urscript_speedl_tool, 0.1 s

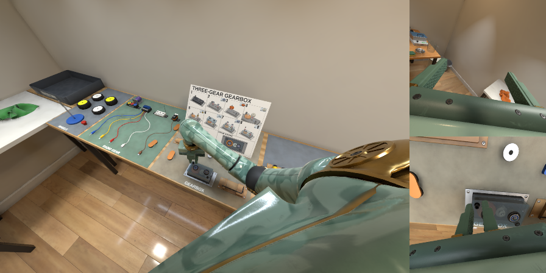R -54 573 354, -1 100 -1, 99 1 -10, 17. L -637 30 -252, -97 7 -22, -23 -29 93, 110. Base. Head -31 48. Camera 640, 0 75 66, 100 0 0

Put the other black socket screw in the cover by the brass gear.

speedl(in_tool([0.003, 0.007, -0.067, 0.00, 0.00, 0.00]), a=5) # right
rq_move(223) # right
speedl(in_tool([0.000, 0.000, 0.000, 0.00, 0.00, 0.00]), a=5) # left
rq_move(0) # left
set_base([0.000, 0.000, 0.00])
set_head([0.00, 0.00])
